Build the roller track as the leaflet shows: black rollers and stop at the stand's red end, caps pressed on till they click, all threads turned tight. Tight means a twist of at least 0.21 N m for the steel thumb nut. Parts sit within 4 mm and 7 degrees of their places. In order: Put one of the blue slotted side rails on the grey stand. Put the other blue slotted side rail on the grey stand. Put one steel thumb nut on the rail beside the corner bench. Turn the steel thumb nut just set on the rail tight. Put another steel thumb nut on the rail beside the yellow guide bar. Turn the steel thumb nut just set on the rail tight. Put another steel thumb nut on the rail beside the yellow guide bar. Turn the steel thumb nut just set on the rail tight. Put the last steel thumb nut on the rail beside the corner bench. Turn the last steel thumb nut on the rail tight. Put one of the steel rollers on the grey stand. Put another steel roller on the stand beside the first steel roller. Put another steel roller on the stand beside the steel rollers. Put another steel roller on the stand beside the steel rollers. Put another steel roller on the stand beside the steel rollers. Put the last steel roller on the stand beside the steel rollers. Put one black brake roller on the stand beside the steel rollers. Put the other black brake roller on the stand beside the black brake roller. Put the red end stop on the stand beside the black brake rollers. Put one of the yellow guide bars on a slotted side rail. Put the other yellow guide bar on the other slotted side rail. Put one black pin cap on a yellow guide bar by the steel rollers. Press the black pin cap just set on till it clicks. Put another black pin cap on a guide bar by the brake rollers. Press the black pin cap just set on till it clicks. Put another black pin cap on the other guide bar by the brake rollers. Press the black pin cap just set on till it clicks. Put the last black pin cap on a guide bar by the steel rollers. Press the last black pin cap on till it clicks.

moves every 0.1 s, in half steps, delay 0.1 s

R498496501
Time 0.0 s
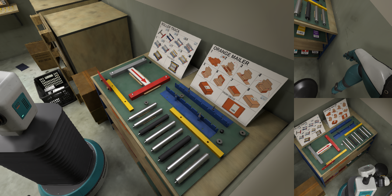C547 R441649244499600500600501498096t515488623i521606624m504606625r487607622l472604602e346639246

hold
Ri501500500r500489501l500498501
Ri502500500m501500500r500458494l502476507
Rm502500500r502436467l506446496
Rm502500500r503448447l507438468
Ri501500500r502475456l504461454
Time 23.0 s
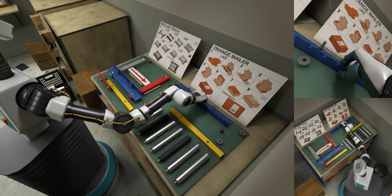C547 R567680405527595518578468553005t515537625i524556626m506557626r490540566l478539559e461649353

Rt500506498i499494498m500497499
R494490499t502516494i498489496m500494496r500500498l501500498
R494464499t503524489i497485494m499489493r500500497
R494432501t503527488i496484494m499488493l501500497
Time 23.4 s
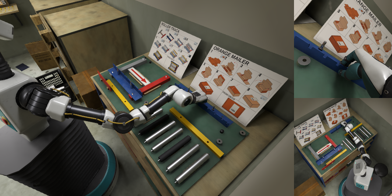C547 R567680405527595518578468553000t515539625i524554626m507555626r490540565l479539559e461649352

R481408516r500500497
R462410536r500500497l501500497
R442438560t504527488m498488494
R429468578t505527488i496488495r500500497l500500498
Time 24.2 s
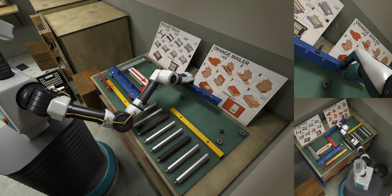C547 R548662427527595518578468553000t514539625i523551626m506554626r490540559l479539553e458654358

R424486583
R424486585t506528487r500501499l500501499
R424486585502498500500
R424488583
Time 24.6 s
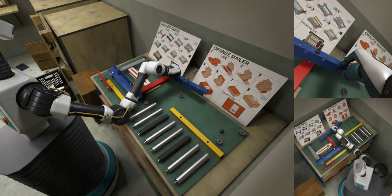C547 R532660445527595518578468553000t514539625i523551626m508554626r490541557l479540552e450661375

R424488585t505527488r499501499l500501499
R424488583
R422486586
R424486585
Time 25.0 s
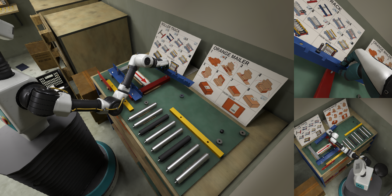C547 R517659464527595519578467554000t514539625i523552626m508554626r490542556l478542551e438663392

R424488583t506528487r500501500
R425488581
R432486574
R443488563
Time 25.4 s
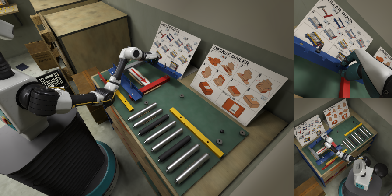C547 R501658482527595518578468554000t514539625i523552626m508554626r490543556l478542551e424660408

R466490535
R486492511
hold
hold
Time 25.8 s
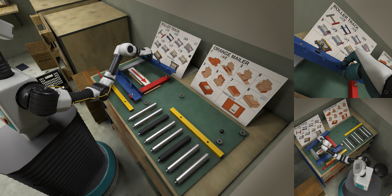C547 R493657491527595518578467554000t515539625i523552626m508554626r490543556l478542551e418658414

hold
hold
R498492498
hold
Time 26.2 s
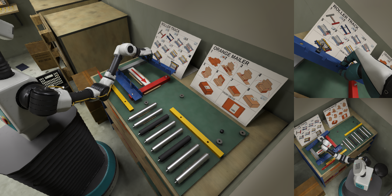C547 R493657491527595519578467554000t515539625i523552626m508554626r490543556l478542551e418658414

hold
R500502500497514505500
R500514502491526508500
R496532503493522505500t507528487i497489495m497486492
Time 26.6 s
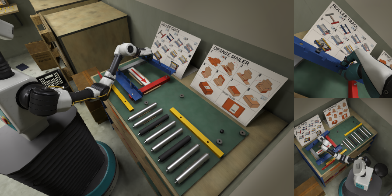C547 R494657491526595517580469551000t514539625i523552626m508554626r490543556l478542551e418657415

R494540501
R496528499500504500500
R497504496500502500500i498486494m504491495
Rt505528487i497484494m504494497
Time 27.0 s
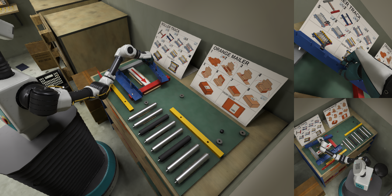C547 R494666491525596511586473543000t516540625i523554626m501551624r490543556l478542551e417656416

R496492499
Rt500527487i494482493m501494497
hold
Rt500527487i497484493m499490494
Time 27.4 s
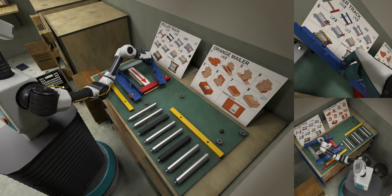C547 R494666491524596511586473543000t519540625i523554627m506552625r490543556l478542551e417656416

hold
Rt500527488i497486494
hold
R498492498500498500500
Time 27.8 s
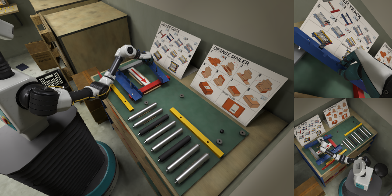C547 R494666491524596511586473543000t518539625i526553626m505553625r490543556l478542551e417656416

R498492498500496500500
R498492498502496498500
R497492496502494498500t499527488i495488495m501490495
R497492496500490500500
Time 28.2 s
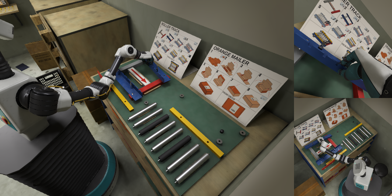C547 R494665491524596511585473545000t517539625i526552626m504553625r490543556l478542551e417657415

R499490496500488500500
R499492496500488500500
R499492496500490498500
R497492496500490498500
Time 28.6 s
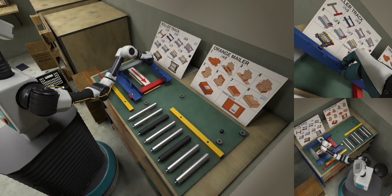C547 R494665491523596513581474552000t517540625i525553626m507554626r490543556l478542551e418658414

R497492496502492500500
R497492496502494500500
R498492498500496500500
hold
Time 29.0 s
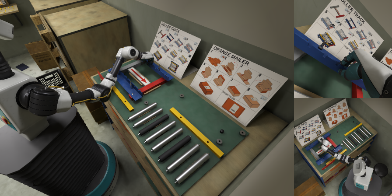C547 R494665490523596515578473556000t517540625i525553626m507554626r490543556l478542551e419659413

Rt498527488i496487495m499489494
hold
hold
hold
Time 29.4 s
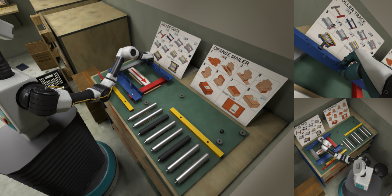C547 R494665491522596514578474557000t517540625i526553626m507554626r490543556l478542551e420658413

R496494499502502500500
R496494499502504500500
R496496499500506498500
R496494499500506498500
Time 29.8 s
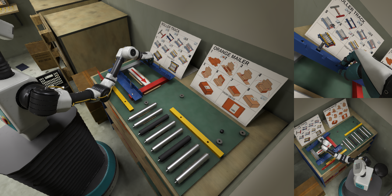C547 R494665491522596515579473556000t516540625i525552626m507554626r490543556l478542551e419659413

R496494501
hold
hold
hold
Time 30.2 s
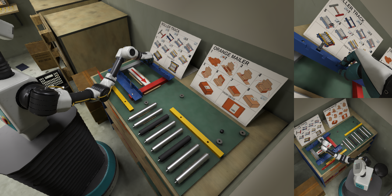C547 R494666491523596514580473554000t516540625i525552626m507554626r490543556l478542551e419658413

hold
hold
hold
hold
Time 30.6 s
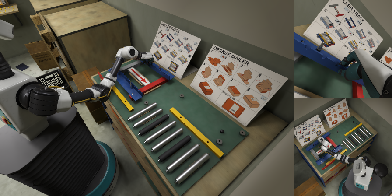C547 R494666491523596514580473554000t516540625i525552626m507554626r490543556l478542551e419658413

hold
hold
hold
hold
